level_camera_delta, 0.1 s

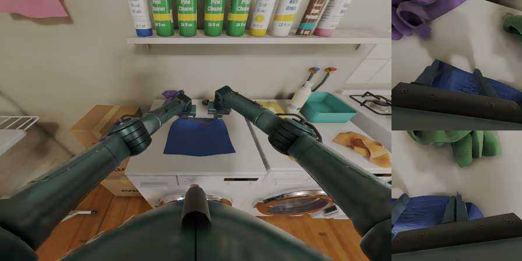R 116 475 587, -2 91 41, 100 2 -1, 2. L -53 489 617, 1 82 57, 100 0 -1, 75. Base. Head 0 45. Camera 1356, 0 71 71, 100 0 0

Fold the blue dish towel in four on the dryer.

R500501501500500500498 L499506498498499500497 B500500500
